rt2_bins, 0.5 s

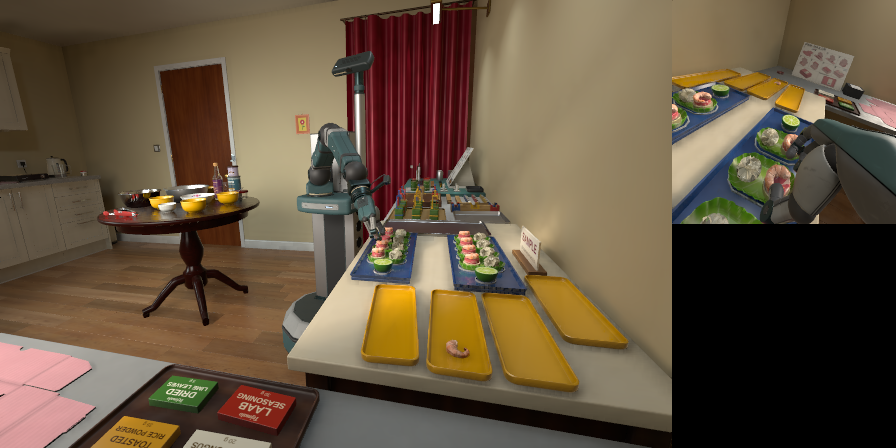R 602 553 47, -10 42 -90, 97 23 0, 25, tips 17 19 107, 16 75 108, 6 43 71. Base. Camera 1462 901 314, -84 -49 -23, -49 87 -4

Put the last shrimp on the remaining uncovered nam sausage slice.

0 128 128 159 128 128 128 187 128 128 128 128 128 128 128 128 129 128 128 128
